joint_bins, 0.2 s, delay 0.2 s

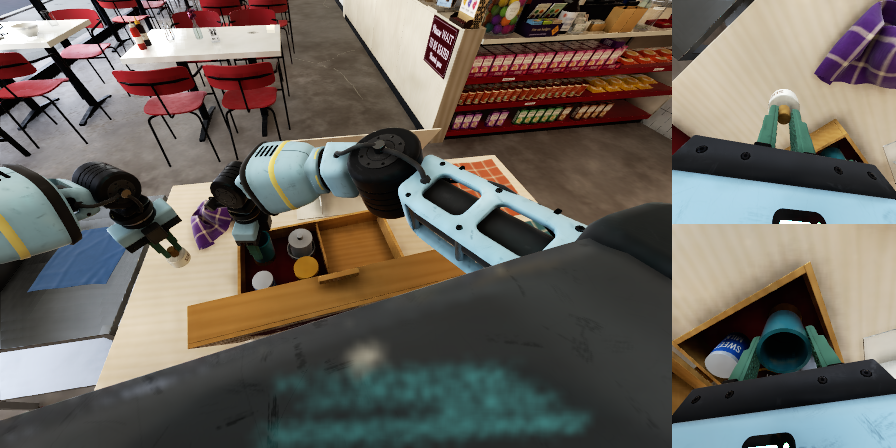R joints 94 -9 -113 50 100 -69 -14, 509 62 81, -1 1 -100, 96 -29 -1, 59. L joints 99 39 -107 81 -90 71 -103, 530 265 119, 1 1 -100, 56 -83 0, 17. Torso joints 503. Base. Head -17 52. Camera 105 -22 621, 59 -18 -78, -30 -96 0

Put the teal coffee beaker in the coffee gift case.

127 127 128 126 128 128 127 114 128 128 128 128 128 128 128 1 128 128 128 128 128 128
